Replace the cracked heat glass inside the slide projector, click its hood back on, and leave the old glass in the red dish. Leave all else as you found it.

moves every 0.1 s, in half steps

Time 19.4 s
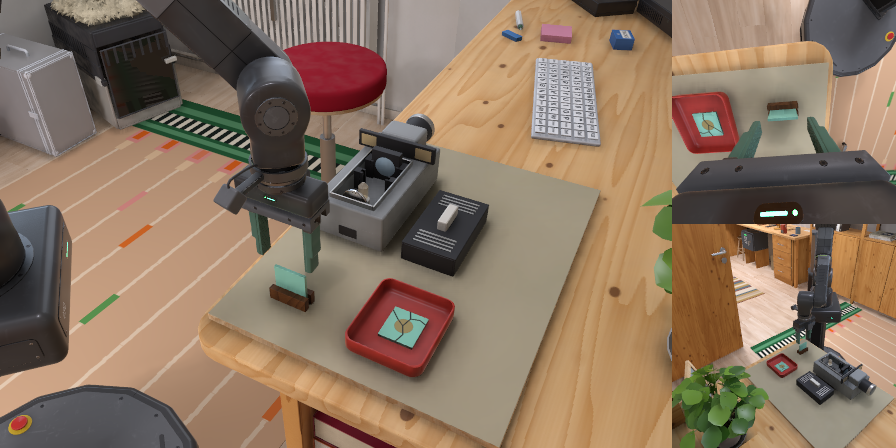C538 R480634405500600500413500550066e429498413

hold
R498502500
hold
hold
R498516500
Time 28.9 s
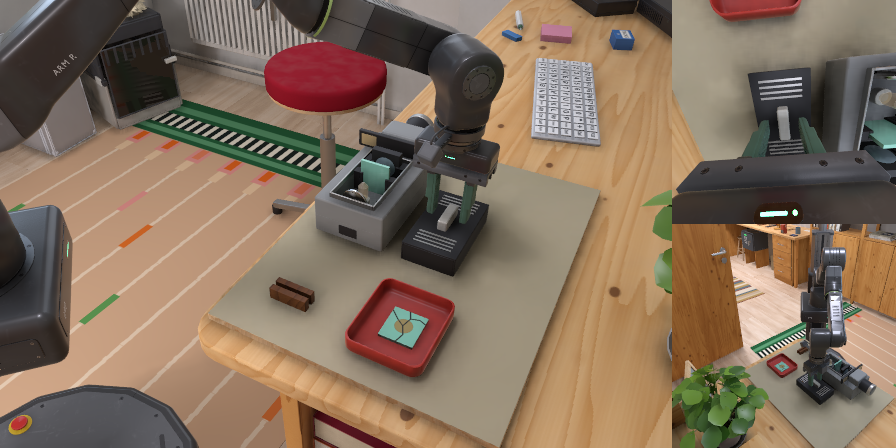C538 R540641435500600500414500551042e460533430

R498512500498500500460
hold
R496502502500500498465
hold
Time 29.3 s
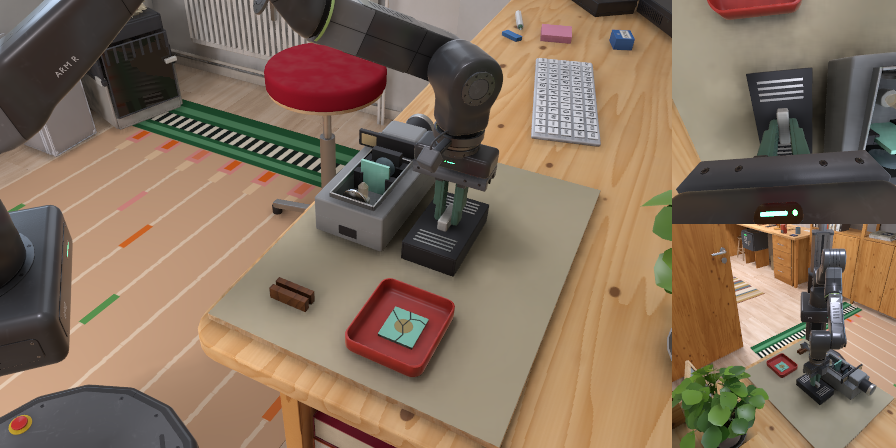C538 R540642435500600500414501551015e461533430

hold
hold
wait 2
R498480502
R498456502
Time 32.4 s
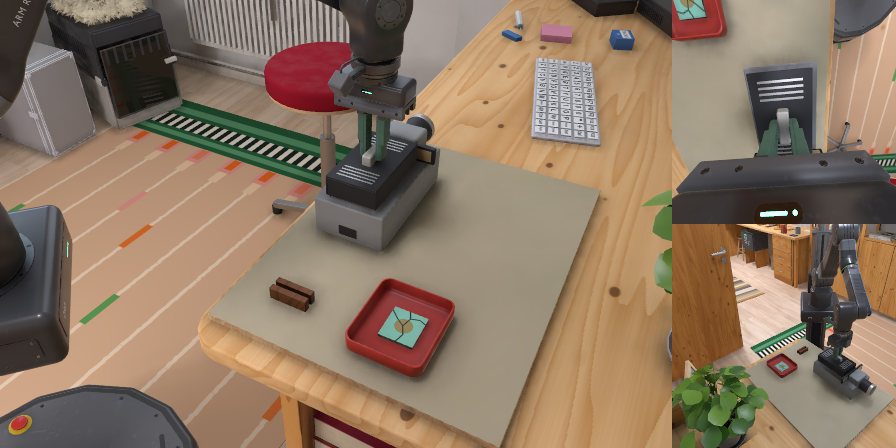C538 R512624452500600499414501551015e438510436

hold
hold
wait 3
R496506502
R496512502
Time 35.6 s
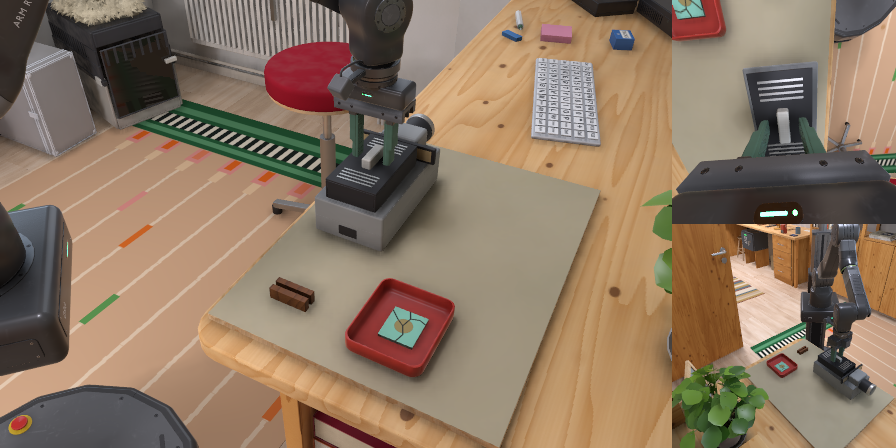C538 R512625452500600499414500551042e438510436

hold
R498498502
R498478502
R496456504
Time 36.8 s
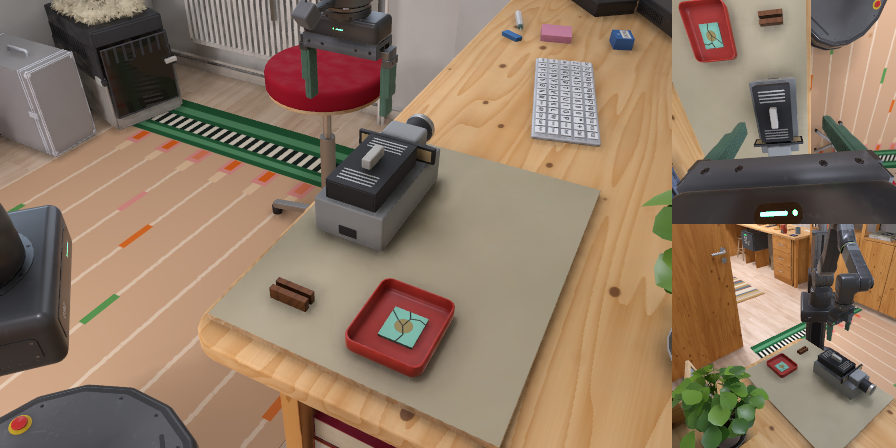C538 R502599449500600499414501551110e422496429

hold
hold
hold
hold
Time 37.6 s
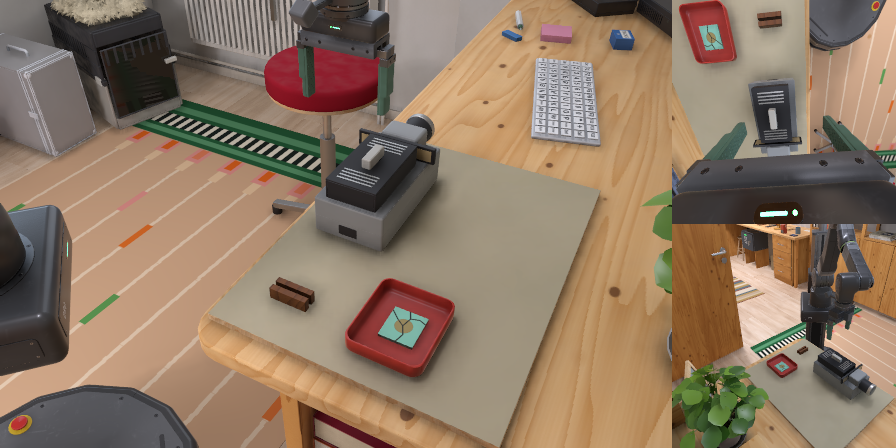C538 R501599449500600499414501551110e421496428

done
